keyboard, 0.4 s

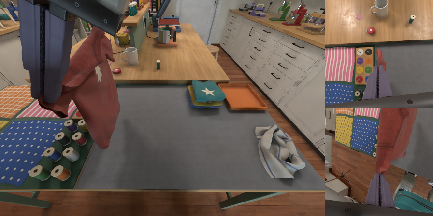R -168 108 141, -50 85 -15, 85 52 7, 3. L -207 108 452, -11 94 33, 99 7 12, 3. Base. Head 0 46. Camera 1257, 0 72 70, 100 0 0

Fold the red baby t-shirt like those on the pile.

R> a27 f3 k4 e4 x3 L> a1 f3 w2 e5 x3
